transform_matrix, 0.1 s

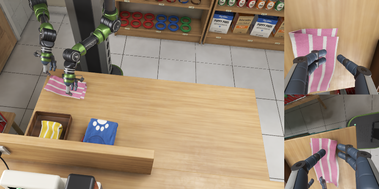R 385 -100 72, 14 -1 -99, -99 6 -14, 30, tips 0 -24 145, 12 23 146, -12 23 146. L 484 66 42, 12 -1 -99, 99 -6 13, 27, tips 0 23 146, 12 -21 147, -12 -21 147. Base. Camera 1303 588 1356, -55 -6 -83, -17 99 4
right matrix: -0.058 -0.989 0.139 0.385 -0.998 0.057 -0.007 -0.100 -0.001 -0.140 -0.990 0.072; gripper: 0.030; thumb: 0.000 -0.024 0.145; index: 0.012 0.023 0.146; middle: -0.012 0.023 0.146
left matrix: 0.056 0.991 0.125 0.484 0.998 -0.056 -0.009 0.066 -0.002 0.125 -0.992 0.042; gripper: 0.027; thumb: 0.000 0.023 0.146; index: 0.012 -0.021 0.147; middle: -0.012 -0.021 0.147
base: 0.000 0.000 0.000

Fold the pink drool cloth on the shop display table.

right matrix: -0.057 -0.989 0.140 0.384 -0.998 0.057 -0.007 -0.100 -0.001 -0.140 -0.990 0.072
left matrix: 0.056 0.990 0.127 0.490 0.998 -0.056 -0.009 0.065 -0.002 0.127 -0.992 0.037; gripper: 0.026; thumb: 0.000 0.022 0.146
